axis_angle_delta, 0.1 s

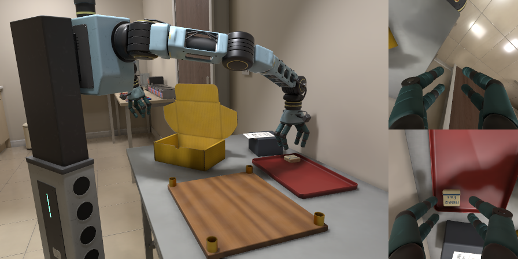R 499 -543 72, 0 0 -100, -81 59 0, 55, tips 19 -36 131, 19 36 131, -19 36 131, -19 -36 131. L 419 160 146, 20 -11 -97, 3 99 -11, 32, tips 19 24 131, 19 -24 131, -19 -24 131, -19 24 131. Base. Camera -570 -871 401, 79 57 -24, 58 -81 -4

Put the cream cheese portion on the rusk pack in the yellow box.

right position: 0.1 -0.1 -2.2; rotation: 0.15 0.13 -0.98 0.5; gripper: 5.6; thumb: 0.0 -0.1 0.0; index: 0.0 0.1 0.0; middle: 0.0 0.0 0.0; ring: 0.0 -0.1 0.0
left position: 0.0 0.0 0.0; gripper: 3.2; thumb: 0.0 0.0 0.0; index: 0.0 0.0 0.0; middle: 0.0 0.0 0.0; ring: 0.0 0.0 0.0
base: 0.0 0.0 0.0
